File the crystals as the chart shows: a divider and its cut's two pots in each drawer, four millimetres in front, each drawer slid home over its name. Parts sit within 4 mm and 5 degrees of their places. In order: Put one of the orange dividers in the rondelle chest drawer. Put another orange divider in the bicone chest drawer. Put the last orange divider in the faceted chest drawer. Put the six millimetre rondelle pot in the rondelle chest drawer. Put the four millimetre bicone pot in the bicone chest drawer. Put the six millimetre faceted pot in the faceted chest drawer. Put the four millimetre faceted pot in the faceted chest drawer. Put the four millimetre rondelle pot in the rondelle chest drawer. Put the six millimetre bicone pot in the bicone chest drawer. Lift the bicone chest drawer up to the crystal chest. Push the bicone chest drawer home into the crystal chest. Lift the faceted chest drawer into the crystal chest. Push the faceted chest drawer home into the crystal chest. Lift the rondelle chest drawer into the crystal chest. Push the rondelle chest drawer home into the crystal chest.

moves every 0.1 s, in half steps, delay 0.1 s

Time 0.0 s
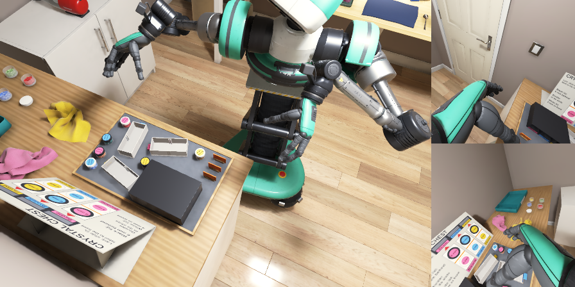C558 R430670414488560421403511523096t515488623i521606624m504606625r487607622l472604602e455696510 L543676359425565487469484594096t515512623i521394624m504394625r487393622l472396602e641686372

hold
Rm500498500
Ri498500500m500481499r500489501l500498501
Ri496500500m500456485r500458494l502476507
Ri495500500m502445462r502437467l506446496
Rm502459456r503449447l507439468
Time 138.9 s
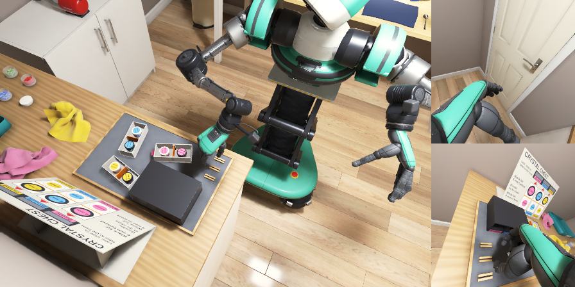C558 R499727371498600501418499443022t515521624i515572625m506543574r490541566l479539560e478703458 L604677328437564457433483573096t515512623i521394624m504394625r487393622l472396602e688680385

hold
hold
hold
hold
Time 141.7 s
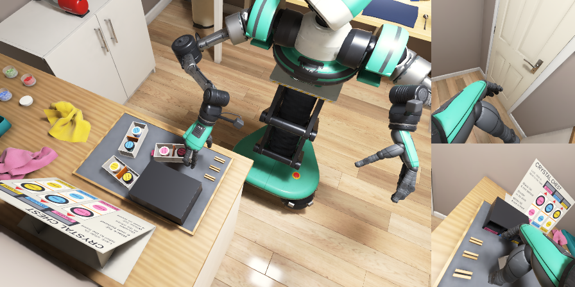C558 R486727376499600500440500420083t515498624i523596627m506596625r490541566l479539560e473699473 L604676328437565457433484573096t515512623i521394624m504394625r487393622l472396602e691680383

R440500523498462499500t500502500i501505499r500499500l500499500
R439502524499462497500t500503500i500496500m500495500l500499500
R439500524500460500500t500502499i500492499m500495500r500500501l500500501
R440502523500462500500t500503500i500493499m500495500l500501500
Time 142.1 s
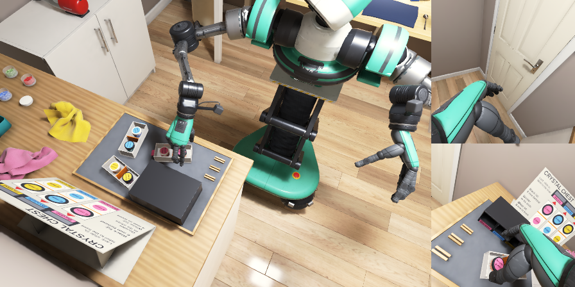C558 R473728381499600500466500406079t515501625i524597627m506593625r490540566l479538560e471694486 L604676328437565457433484573096t515512623i521394624m504394625r487393622l472396602e691680383

R443502522500462500500t500504500i500496498m500496500
R446504521500466500500t500505500m500496500
R458510516498474499500t500505500i500501500m500498500r500500499l500500499
R475518509498482499500t500501500i500498500l501500500
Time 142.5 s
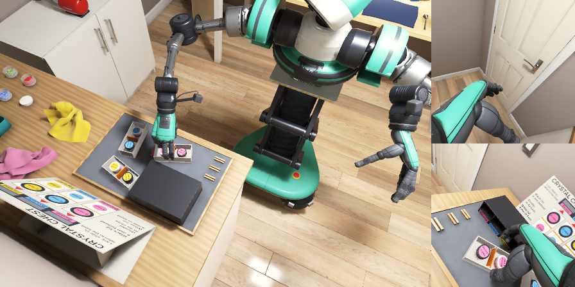C558 R461728385499600500491500400069t515505625i523591625m506588625r490540566l479539560e470690493 L604676328437565457433484573096t515512623i521394624m504394625r487393622l472396602e691680383

R488516505t500501500i500499500m500499500
R495510502t500505500i500496500m500497499r500500499l500500499
Rt500500499i500496500m500499500r500500501l500499500
R502502501t500503500i500498500m500499500r499500500l500499500
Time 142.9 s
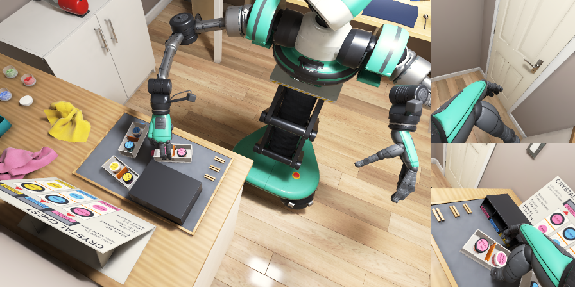C558 R459731386499600499497499400063t515509625i523589625m506586625r490540565l479539559e470690494 L604676328437565457433484573096t515512623i521394624m504394625r487393622l472396602e691680383

Rt500497500i500499500m500502500r500500501l500500501
Rm500501500
R500500500
Rt500499500
hold
R500506500
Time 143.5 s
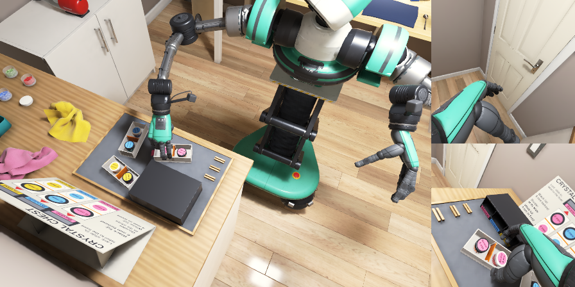C558 R459732386499600499497499400065t515507624i523587625m506587625r490540566l479539560e470690494 L604676328437565457433484573096t515512623i521394624m504394625r487393622l472396602e691680383

R503514499
R503526499
R502532501
R500530500
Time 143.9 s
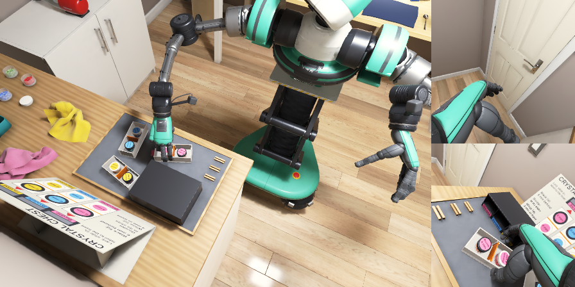C558 R459736386500600499497499400065t515507624i523587625m506587625r490540566l479539560e470691494 L604676328437565457433484573096t515512623i521394624m504394625r487393622l472396602e691680383

R500520500
R500510500
hold
hold
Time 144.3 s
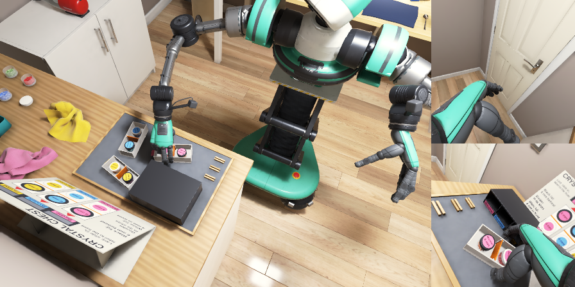C558 R459739386499600499497499400065t515507624i523587625m506587625r490540566l479539560e471692494 L604676328437565457433484573096t515512623i521394624m504394625r487393622l472396602e691680383

Rt500503500i500498500m500497500
Rt500505500i500495500m500495500
Rm500495500
Rt500505500i500495500m500495500
Rt500504500i500495500m500495500
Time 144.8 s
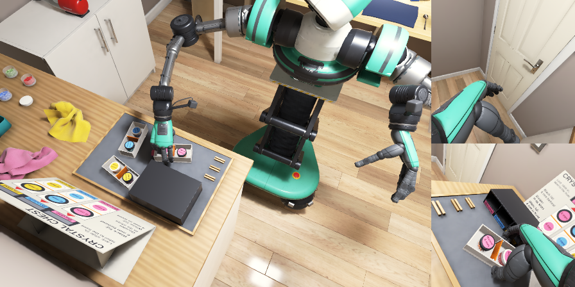C558 R459739386499600499497499400056t515511624i523583625m506582625r490540566l479539560e471692494 L604676328437565457433484573096t515512623i521394624m504394625r487393622l472396602e691680383

Rt500499500i500495500m500501500
Rt500504500i500499500m500499500r500500499
Rt500510499i500498500m500496499r500500497l500500498
Rt501516498i500495499m500493498l501500497
Rr500500497
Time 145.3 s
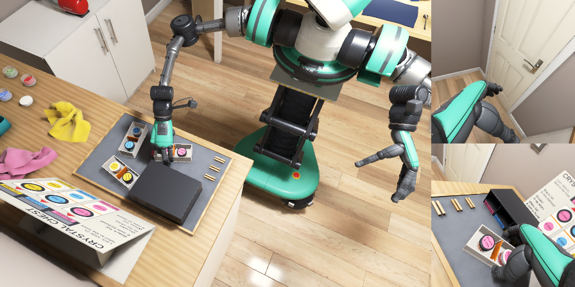C558 R459739386499600499497499400054t515512624i524581626m506581625r490540565l478539559e471692494 L604676328437565457433484573096t515512623i521394624m504394625r487393622l472396602e691680383

R500498500t501515498i499492499m500491498r500500497l501501497
R500490500r500500497
R502478501r500500497l500500498
R504462500500504500500r500500497l500500498e496482503
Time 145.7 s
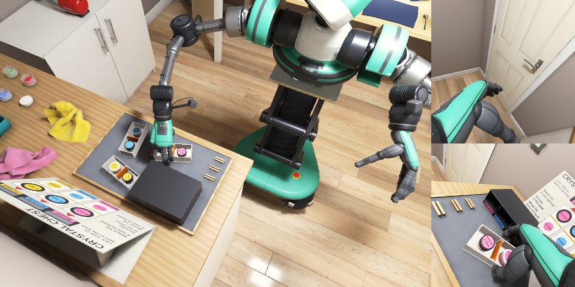C558 R459738386499600499497499400053t515513624i523581625m507581625r490540561l479540555e471692494 L604676328437565457433484573096t515512623i521394624m504394625r487393622l472396602e691680383

R507452499500510500500
R513460498501522503500r500501497l500501498
R520480497501532503500
R522492496501538503500
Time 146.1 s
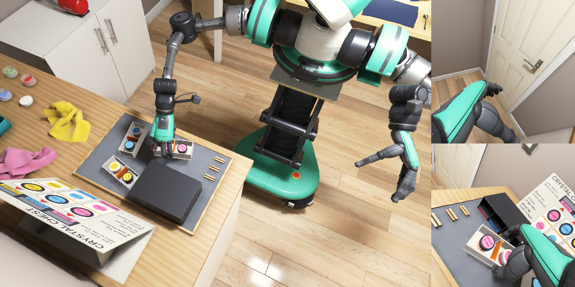C558 R461730386498600500485499401053t515513624i523581625m507581625r490541558l479540553e470689494 L604676328437565457433484573096t515512623i521394624m504394625r487393622l472396602e691680383

R523496494501540503500r499501499l500501498
R523498494501540503500
R523498494501538503500
R524498497502538501500m499492499r500502499
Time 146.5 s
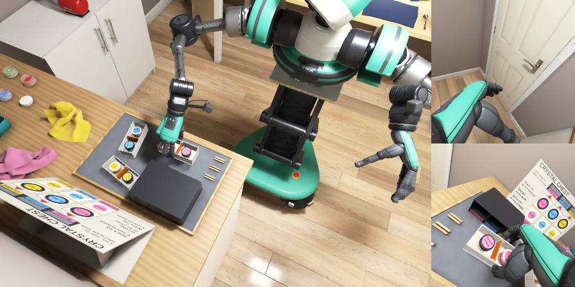C558 R466730385497600501457499410053t515513624i523581625m507581625r490542557l478541551e470691492 L604676328437565457433484573096t515512623i521394624m504394625r487393622l472396602e691680383

R524498497502540501500
R523498494501540503500
R523498494501538503500
R523498494502538501500
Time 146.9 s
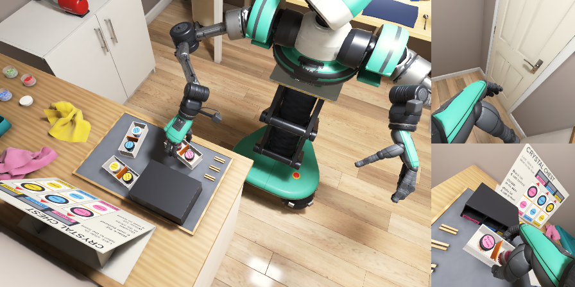C558 R471730384496600502433499426053t515513624i523581625m506581625r490543556l478542551e471695486 L604676328437565457433484573096t515512623i521394624m504394625r487393622l472396602e691680383

R522498496502540501500
R522500496504540502500
R523498494504538502500
R525498495502538501500
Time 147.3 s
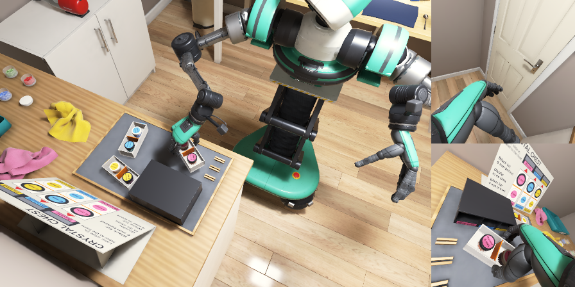C558 R476730383497600504415500448053t515513624i523581625m506581625r490543556l478542551e473699476 L604676328437565457433484573096t515512623i521394624m504394625r487393622l472396602e691680383

R524498497502540501500e516510449
R522498496504540502500e516506448
R523498494504538500500e507480449
R524500493503538499500e493436453
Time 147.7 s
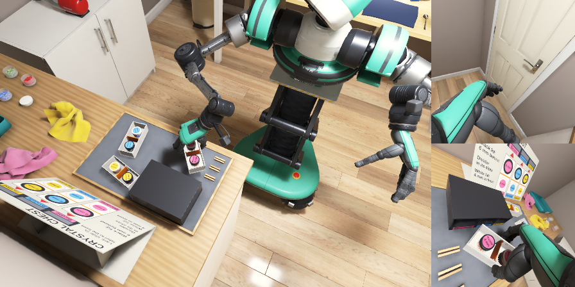C558 R481730382498600507403500475053t515513624i523581625m506581625r490543556l478542551e476702465 L604676328437565457433484573096t515512623i521394624m504394625r487393622l472396602e691680383

R522498496502538501500e489408456
R520496497502540501500e498408456
R520498497503540499500e508422455
R520498497503540499500e515434456
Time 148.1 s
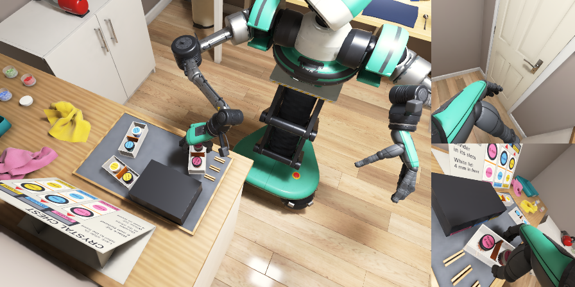C558 R486730381500600508400499503053t515513624i523581625m506581625r490543556l478542551e475686455 L604676328437565457433484573096t515512623i521394624m504394625r487393622l472396602e691680383

R522498498503540499500e519444460
R522496496503540499500e523452460
R522496496501538498500t499515499m501492499e524462463
R519500494501534498500e522474467
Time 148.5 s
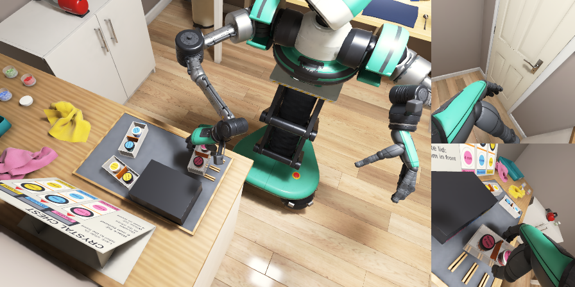C558 R491729380503600510405499533053t515513624i523581625m506581625r490543556l478542551e479674446 L604676328437565457433484573096t515512623i521394624m504394625r487393622l472396602e691680384

R513504489501530498500e523482469
R503512481503520499500e524486472
R496516478500510500500e520490475
R495514484500504500500t502516498e514494482
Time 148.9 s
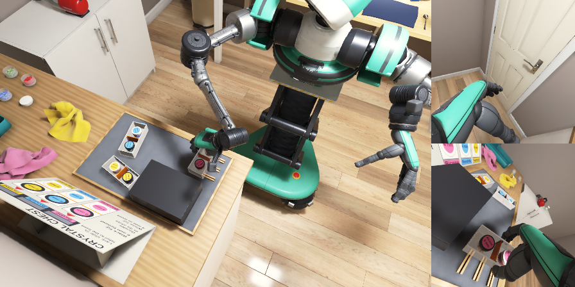C558 R493731377505599510413500550053t514512625i523581625m507581625r490543556l478542551e484669440 L604676328437565457433484573096t515512623i521394624m504394625r487393622l472396602e691680384

R496506491e509488491
R498500495e507486495
Re504490497
R499500502
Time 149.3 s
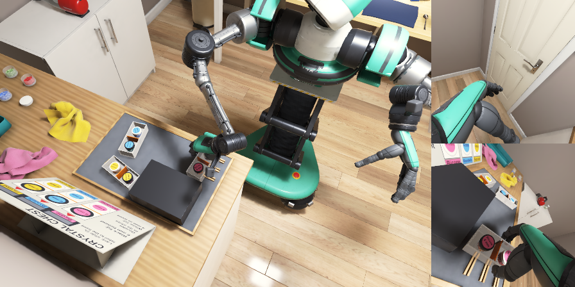C558 R492733375506599510414500551053t515513625i523581625m507581625r490543556l478542551e487667437 L604676328437565457433484573096t515512623i521394624m504394625r487393622l472396602e691680383

hold
hold
hold
R502498496502500501500
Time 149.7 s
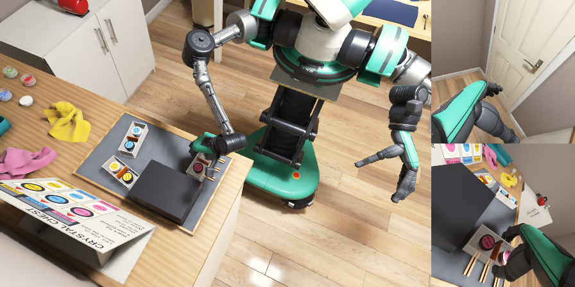C558 R492733375505599510414500551053t515513625i523581625m507581625r490543556l478542551e487666437 L604676328437565457433484573096t515512623i521394624m504394625r487393622l472396602e691681383

R502494492504502500500e516492483
R502492488504502500500e521482482
R501490485504500500500e520484483
R502490488e516488486
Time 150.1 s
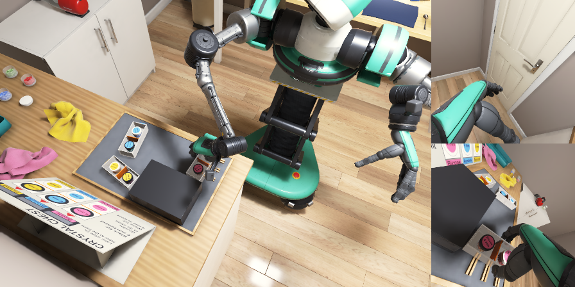C558 R492732373505599512414498551053t515513625i523581625m507581625r490543556l478542551e489665434 L604676328437565457433484573096t515512623i521394624m504394625r487393622l472396602e691680383

R501492489e513492489
R499490488e514484491
R499492488497498501500
R496498491494496503500
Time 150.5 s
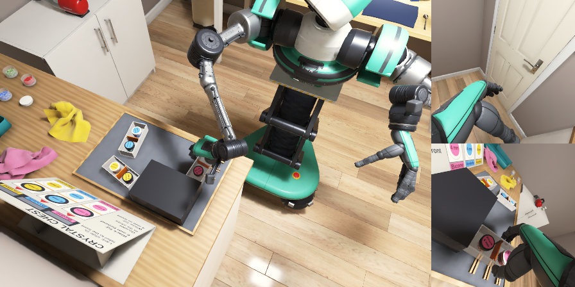C558 R492730371505599513414498551053t515513625i523581625m507581625r490543556l478542551e493662432 L604676328437565457433484573096t515512623i521394624m504394625r487393622l472396602e691680383

R493506496490494506500
R490510497487492507500
R490510497487492507500
R492508498490492506500
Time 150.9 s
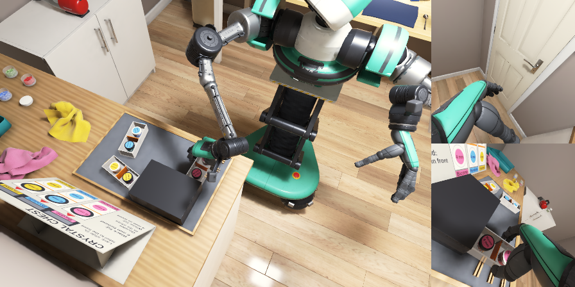C558 R490732369501600506412498547053t515513625i523581625m507581625r490543556l478542551e492661433 L604676328437565457433484573096t515512623i521394624m504394625r487393622l472396602e691680383

R494506499494494503500
R497504501495498502500
R499502502
hold
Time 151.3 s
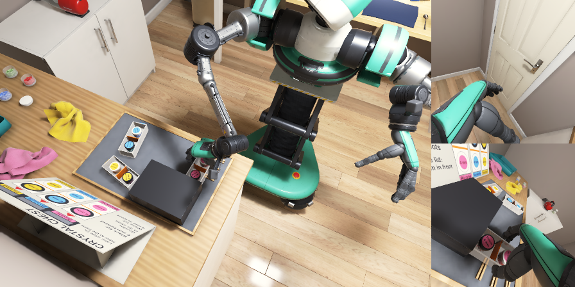C558 R489734369498600501410498544053t515513625i523581625m507581626r490543556l478542551e490661435 L604676328437565457433484573096t515512623i521394624m504394625r487393622l472396602e691680383

R498498499500498500500
hold
hold
hold
R499498497
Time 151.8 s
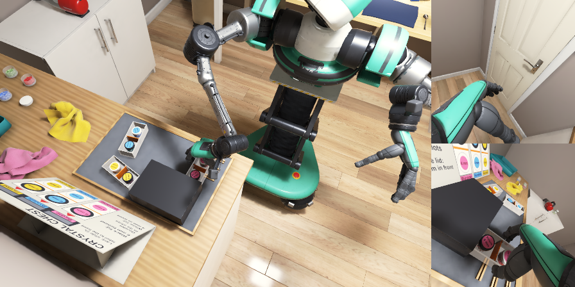C558 R489734369498600501410498543053t515513625i523581625m507581626r490543556l478542551e490661435 L604676328437565457433484573096t515512623i521394624m504394625r487393622l472396602e691680383

R496498491501498503500
R493500483500494504500
R490502476500492504500
R486500470497496505500
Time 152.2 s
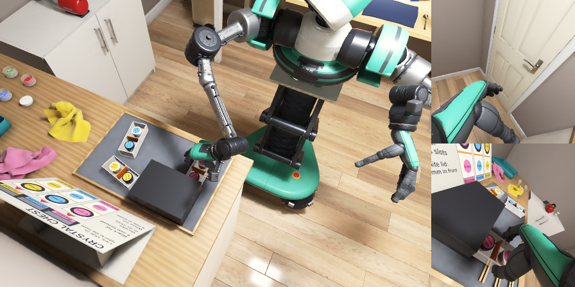C558 R488734366496600501409496541053t515513625i523581625m507581626r490543556l478542551e491662434 L604676328437565457433484573096t515512623i521394624m504394625r487393622l472396602e691680383

R486500467495498504500e518502483
R489502474494500503500
R491502482t501511499i500494500m499493499
R496502491t500504500i500498500m500498500
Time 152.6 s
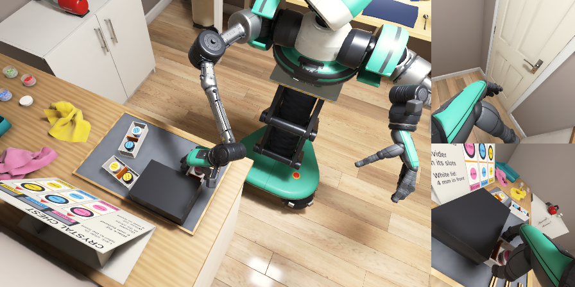C558 R485734360494600498409495540053t515513624i523581625m507581626r490543556l478542551e494662431 L604676328437565457433484573096t515512623i521394624m504394625r487393622l472396602e691681383

Rt500499500i500501500m500501500
Rt500499500i500501500
Rt500498500i500502500m500502500
Rt500498500i500502500m500502500
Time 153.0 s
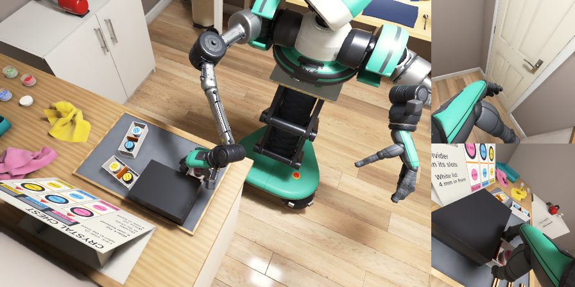C558 R484734359494600498409495540057t515511624i523583625m506583626r490543556l478542551e494663430 L604676328437565457433484573096t515512623i521394624m504394625r487393622l472396602e691681383

Rt500495500i500504500m500505500r500499501l500499501
Rt500496500m500504500r500499502
Ri500502500r500498506l500499504
Rr500499504l501499504
Rm500500499r500497504l501499506
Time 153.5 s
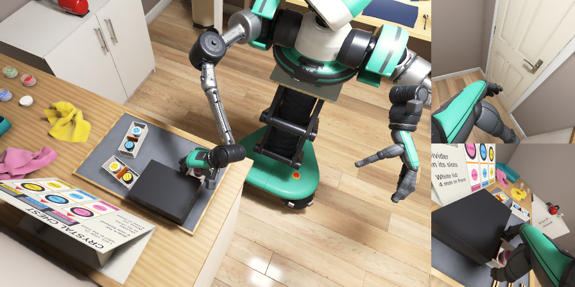C558 R484734359494600498409495540065t515507625i523587625m507587626r490542558l478540552e494663430 L604676328437565457433484573096t515512623i521394624m504394625r487393622l472396602e691681383

R503500506497498501500r500498504
R506500514493498501500l500499504
R511500526487498500500l500500502
R516500538481496501500r500501501
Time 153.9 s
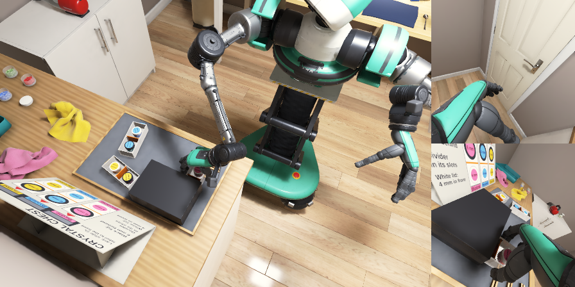C558 R485734361493600495408496540066t515506625i523587625m507587625r490539564l479539558e493662432 L604676328437565457433484573096t515512623i521394624m504394625r487393622l472396602e691681383

R523500551477494501500r500501501
R528502562470494500500r500501501e455476564
R532502564469494499500e459480564
R533502558472494501500r500500501e463502557
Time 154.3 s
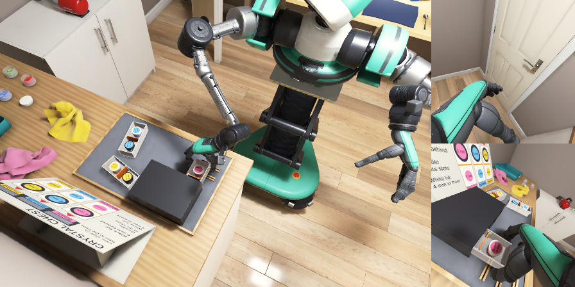C558 R490735370493597478407501536066t515506625i523587625m507587625r490540565l478539559e483658443 L604676328437565457433484573096t515512623i521394624m504394625r487393622l472396602e691680383

R536502530482496500500e475526530
R537500499 Le500500500
R523500483e510504481
R508496481e507504488
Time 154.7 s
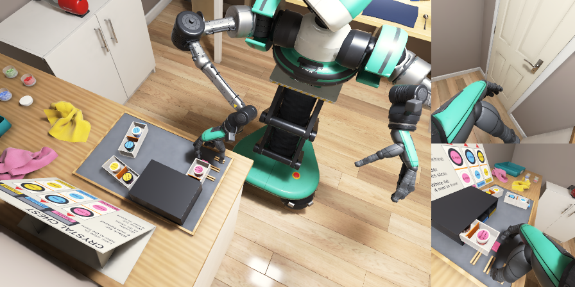C558 R497735377494593464406506533066t515506625i523587625m507587625r490540566l478539559e479660450 L604677328437565457433484573096t515512623i521394624m504394625r487393622l472396602e691681383

R497502489e501510494
R490496485e503502495
R486496475503500499500e508496489
R485496465
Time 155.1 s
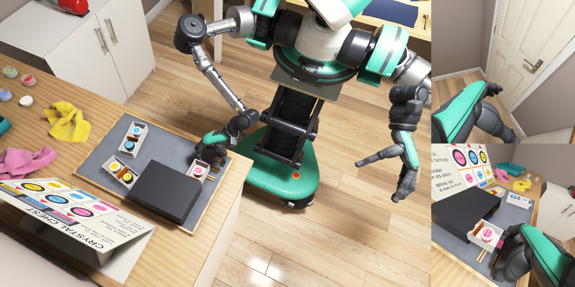C558 R497734373494593464406506533066t515506625i523587625m507587625r490540566l478539559e480661448 L604676328437565457433484573096t515512623i521394624m504394625r487393622l472396602e691681383

R484498462503500499500
R479498462504500497500
R479496459
R479496462503500499500
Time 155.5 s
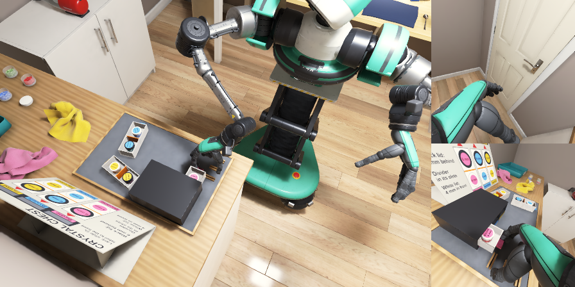C558 R493734365495594467406507533066t515506625i523587625m507587625r490540566l478539559e483661444 L604676328437565457433484573096t515512623i521394624m504394625r487393622l472396602e691680384

R484496466
R487496473
R491498482500498500500
R496498491
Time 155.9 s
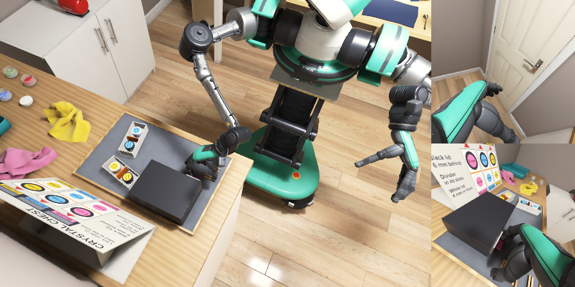C558 R490733358495595468406507534066t515506625i523587625m507587625r490540566l478539559e485663440 L604676328437565457433484573096t515512623i521394624m504394625r487393622l472396602e691680384

R497498496500500500500
hold
Ri502501500
hold
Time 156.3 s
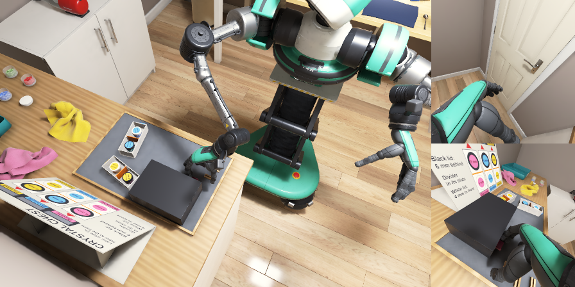C558 R489733357496595469406507533065t515506625i523586625m507587625r490540566l478539559e486663439 L604676328437565457433484573096t515512623i521394624m504394625r487393622l472396602e691680384

R498500499
Ri502501500
R500500500
R504498509
R508492520i502502500e490488515
R506468523500498500500i500501500e490476519
R494448520503494499500i499500500e486474526
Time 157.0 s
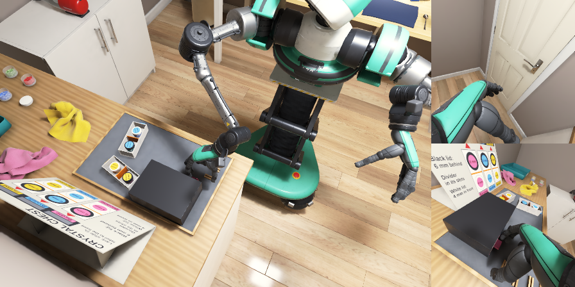C558 R490732359496595468406507533066t515506625i525587625m507587625r490540566l478539559e485662440 L604676328437565457433484573096t515512623i521394624m504394625r487393622l472396602e691680383

R464446513504482500500e478474541
R434474513509470500500e469488554
R416486510510464498500e467496557
R413498510510462498500e469502554
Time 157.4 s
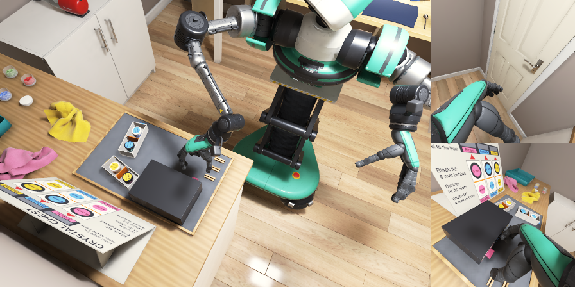C558 R483724362499596471402506521066t515506625i524587625m507587625r490540566l478539559e480657449 L604676328437564457433484573096t515512623i521394624m504394625r487393622l472396602e691681383

R415502511509462500500
R416500510508462502500
R417498508507462504500
R416498510507462504500
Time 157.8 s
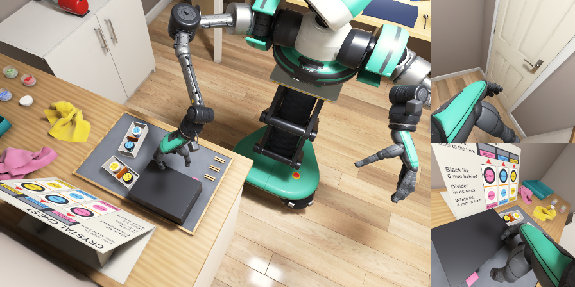C558 R465723364506598479400505494066t515506625i524587625m507587625r490540566l478539559e474659460 L604676328437565457433484573096t515512623i521394624m504394625r487393622l472396602e691681383

R416500510509462505500e489506530
R416500510509464505500e493506526
R417500508506464506500e493510521
R417500510506462506500e494510515
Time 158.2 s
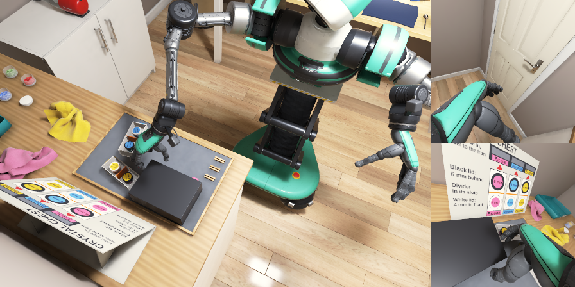C558 R447723367508599488406504467066t515506625i524587625m507587625r490540566l478539559e472661466 L604676328437565457433484573096t515512623i521394624m504394625r487393622l472396602e691681383

R417502510507462508500
R416500510507462508500
R417500510505462507500
R420502510505462507500
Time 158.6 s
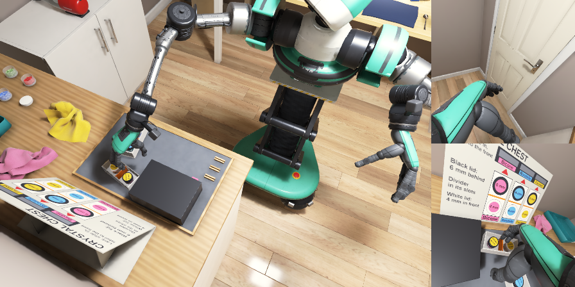C558 R429724369506600495418502442066t515506625i524587625m507587625r490540566l478539559e471664467 L604676328437565457433484573096t515512623i521394624m504394625r487393622l472396602e691681383

R422508511504464509500
R428518507502468508500
R452528504502478505500
R478532502500488504500
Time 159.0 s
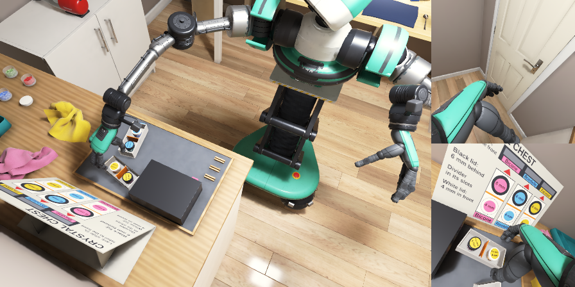C558 R412725371502600499436500423066t515506625i524587625m507587625r490540566l478539559e472670461 L604676328437565457433484573096t515512623i521394624m504394625r487393622l472396602e691681383

R493524501
R497514501
hold
R500502500
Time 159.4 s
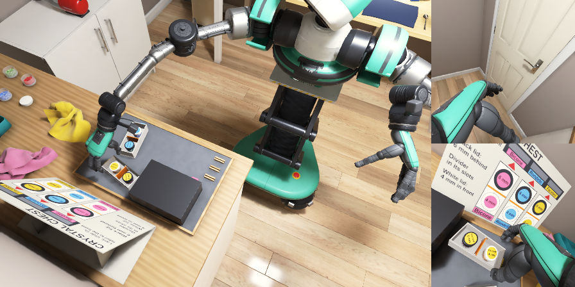C558 R409731371500600499440499420066t515506625i524587625m507587625r490540566l478539559e473674459 L604676328437565457433484573096t515512623i521394624m504394625r487393622l472396602e691681383

hold
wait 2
R502506501502500501500
R504514502
R504526502
